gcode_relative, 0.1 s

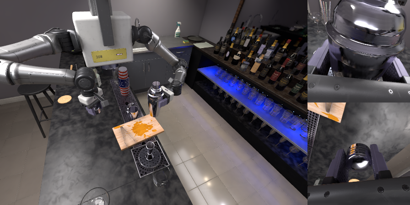R 410 -150 1258, 0 0 -100, 64 -77 0, 40. L 441 158 1251, 31 -95 0, -95 -31 0, 83. Base. Camera 956 -105 1745, -67 33 -67, 40 91 5

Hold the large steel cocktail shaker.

T1 G91 G1 X0.0 Y0.0 Z0.0 A0.0 B0.0 C0.0 S30.7
T2 G91 G1 X0.0 Y0.0 Z0.0 A0.0 B0.0 C0.0 S73.2
M100 (base) 22.4 -0.7 0.0
